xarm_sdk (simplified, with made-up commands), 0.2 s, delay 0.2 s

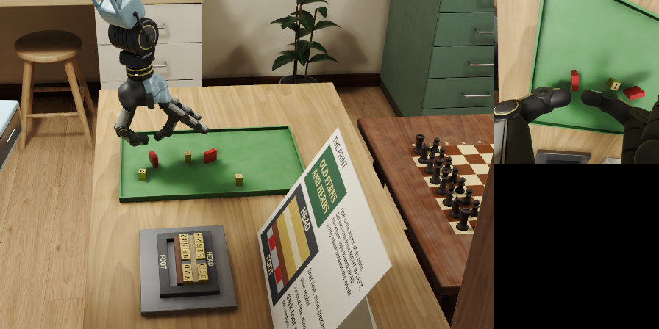R 452 305 75, 10 4 -99, 91 40 11, 13, tips 0 -19 158, 30 123 158, 0 16 160, -30 123 159. Camera 698 -1245 1030, -1 84 -55, 100 3 3
arm.set_servo_cartesian([452.2, 304.7, 74.7, 173.8, 0.5, 113.6])
arm.set_gripper_position(70)
arm.move_thumb(0.0, -19.3, 157.5)
arm.move_index(30.3, 123.3, 158.3)
arm.move_middle(0.0, 16.5, 159.9)
arm.move_ring(-30.3, 122.7, 158.9)

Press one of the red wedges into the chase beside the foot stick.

arm.set_servo_cartesian([453.0, 303.8, 70.4, 174.0, -0.1, 114.1])
arm.set_gripper_position(72)
arm.move_thumb(0.0, -19.1, 157.5)
arm.move_index(30.3, 124.9, 156.6)
arm.move_middle(0.0, 16.8, 160.1)
arm.move_ring(-30.3, 125.4, 156.2)
